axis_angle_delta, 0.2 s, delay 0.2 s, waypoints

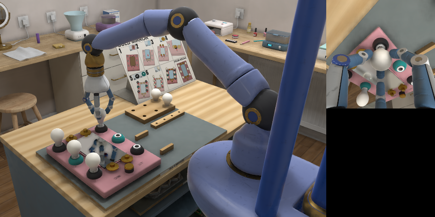R 604 128 115, -1 0 -100, -95 -33 1, 38, tips 0 -26 147, 24 14 147, -25 14 146. Base. Camera -315 753 696, 61 -64 -46, -72 -69 1

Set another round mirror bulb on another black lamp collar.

position: 0.0 0.1 -0.7; rotation: 0.31 -0.91 -0.27 0.1; gripper: 2.3; thumb: 0.0 0.7 -0.2; index: -0.7 -0.5 -0.2; middle: 0.7 -0.4 -0.3
base: 0.0 0.0 0.0
